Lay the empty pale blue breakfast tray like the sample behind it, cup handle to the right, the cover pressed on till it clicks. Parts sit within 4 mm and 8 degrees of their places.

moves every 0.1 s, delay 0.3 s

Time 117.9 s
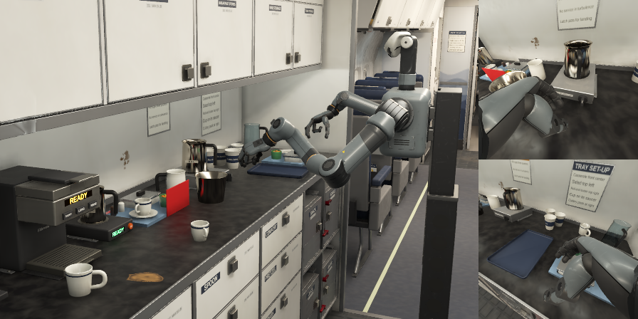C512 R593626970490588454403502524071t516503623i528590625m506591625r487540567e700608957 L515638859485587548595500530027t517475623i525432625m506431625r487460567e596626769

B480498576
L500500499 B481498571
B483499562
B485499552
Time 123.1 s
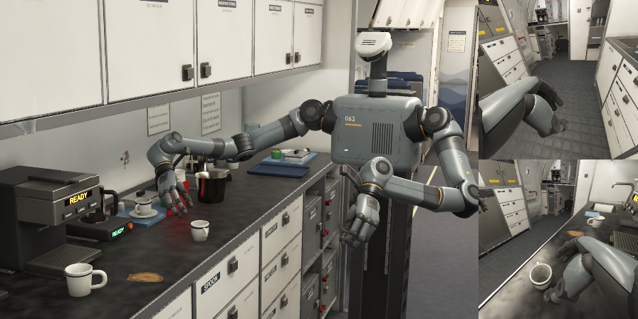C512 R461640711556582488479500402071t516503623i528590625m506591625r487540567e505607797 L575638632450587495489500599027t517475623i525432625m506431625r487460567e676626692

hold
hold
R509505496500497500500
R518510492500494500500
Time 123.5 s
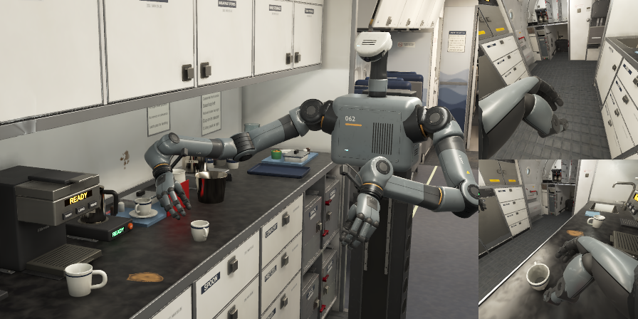C512 R460640711556582488479500402071t516503623i528590625m506591625r487540567e505607797 L575638633450587495489500599027t517475623i525432625m506431625r487460567e676626692

R521514491500494500500
R520516492499495500500
R516519495
R512520498
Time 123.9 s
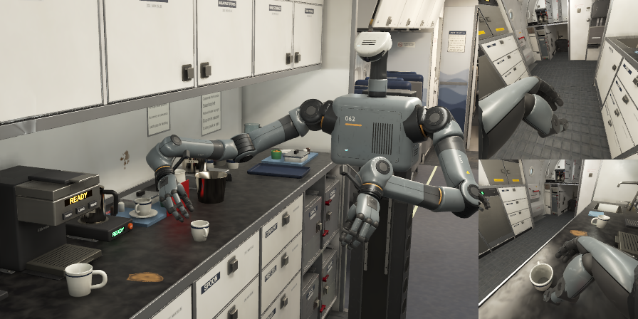C512 R465643709556582491484500401071t516503623i528590625m506591625r487540567e506609797 L575638633450587495489500599027t517475623i525432625m506431625r487460567e676626692

R509517499
R507512499t500504500i500499500m500497500
R505507500t500506500i500496500m500495500
R502503500t500506500m500495500
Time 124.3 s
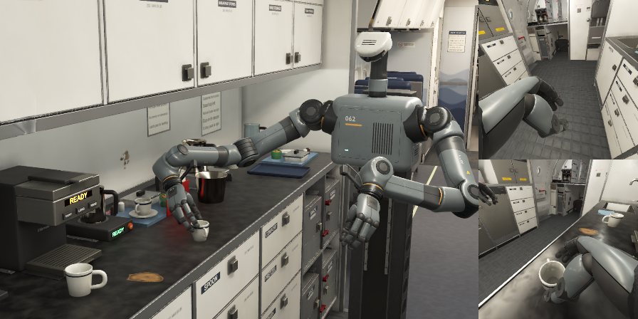C512 R472651707557582492487499401071t516503623i528590625m506591625r487540567e509613798 L575638632450587495489500599027t517475623i525432625m506431625r487460567e676626692

R500501500t500505500i500496500m500495500
Rt500505500i500496500m500495500
Rt500504500i500496500m500495500
Rt500504500i500496500m500495500
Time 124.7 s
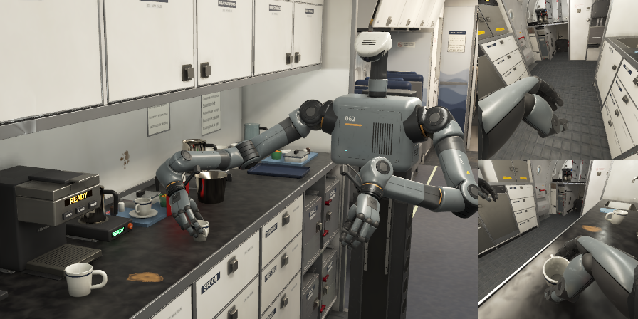C512 R473654707557582492487499401061t516508623i527587625m506586625r487540567e509614798 L575638632450587495489500599027t517475623i525432625m506431625r487460567e676626692

Rt500504500i500496500m500495500
Rt500499500i500496500m500500499
Ri500495500
Ri500495500m500501500
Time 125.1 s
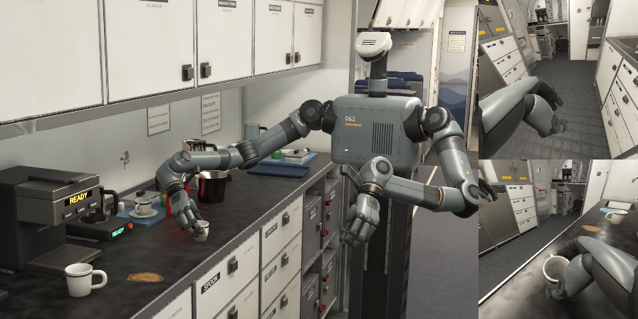C512 R473654707557582492487499401052t516512623i527582625m506581625r487540567e509615798 L575638632450587495489500599027t517475623i525432625m506431625r487460567e676626692

Rt501504500i500499500m500498500
Rt501512499i500497499m500495499r500500498
R500498500t501519498i500494499m500492499r500500497
R500490501500501500500t501519498i499491499m500492499r500500497
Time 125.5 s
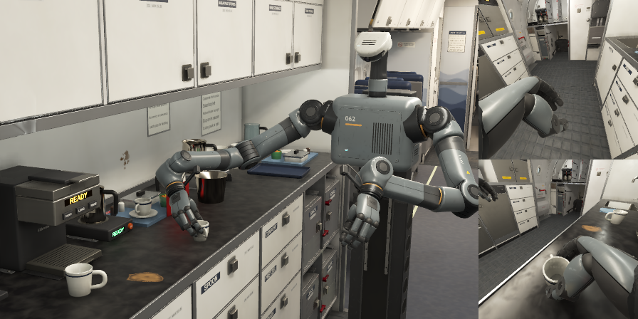C512 R473654707557582492487499401052t516510623i526578625m506581624r487540567e509615798 L575638632450587495489500599027t517475623i525432625m506431625r487460567e676626692

R500480503500503500500t502519497i499490498m500490498r500500497
R501467508500509500500i499489499m500489498r500500497
R502456513500514500500r500500497
R503450517500517500500r500500497
